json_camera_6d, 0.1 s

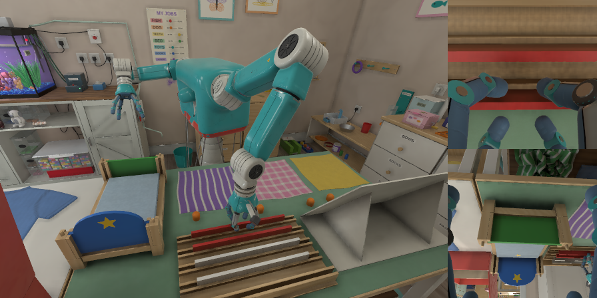R -418 -155 894, 15 99 -5, 86 -15 -49, 126, tips 0 -73 123, 72 0 123, 0 72 123, -72 0 123. L 53 225 628, -4 86 50, -52 41 -75, 39, tips 0 26 124, 26 0 123, 0 -26 123, -26 0 124. Base. Camera 546, 3 -87 -50
{"right": {"position": [-0.418, -0.155, 0.894], "rotation": [0.488, -0.033, 0.872, 0.860, -0.152, -0.487], "gripper": 0.126, "thumb": [0.000, -0.073, 0.123], "index": [0.072, 0.000, 0.123], "middle": [0.000, 0.072, 0.123], "ring": [-0.072, 0.000, 0.123]}, "left": {"position": [0.053, 0.225, 0.628], "rotation": [0.856, 0.286, -0.430, -0.515, 0.414, -0.750], "gripper": 0.039, "thumb": [0.000, 0.026, 0.124], "index": [0.026, 0.000, 0.123], "middle": [0.000, -0.026, 0.123], "ring": [-0.026, 0.000, 0.124]}, "base": [0.000, 0.000, 0.000]}

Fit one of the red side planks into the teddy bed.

{"right": {"position": [-0.418, -0.155, 0.894], "rotation": [0.488, -0.033, 0.872, 0.860, -0.152, -0.487], "gripper": 0.126, "thumb": [0.000, -0.073, 0.123], "index": [0.072, 0.000, 0.123], "middle": [0.000, 0.072, 0.123], "ring": [-0.072, 0.000, 0.123]}, "left": {"position": [0.052, 0.235, 0.633], "rotation": [0.857, 0.284, -0.430, -0.514, 0.414, -0.752], "gripper": 0.039, "thumb": [0.000, 0.026, 0.124], "index": [0.027, 0.000, 0.123], "middle": [0.000, -0.027, 0.123], "ring": [-0.025, 0.000, 0.124]}, "base": [0.000, 0.000, 0.000]}
